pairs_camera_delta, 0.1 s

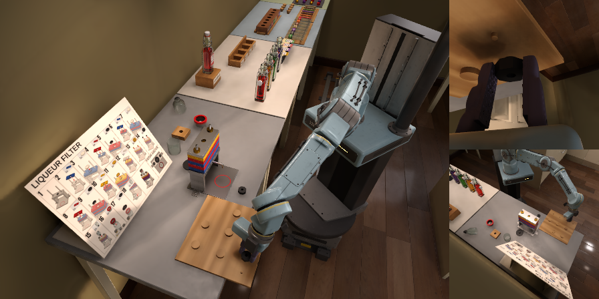R 75 301 839, -21 83 51, 74 48 -47, 27. Base. Camera 1689, 1 -72 -69

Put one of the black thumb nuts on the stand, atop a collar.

position x=-3 y=-45 z=-5 grip=-8 | base forward=+0 left=+0 turn_left=+0.0
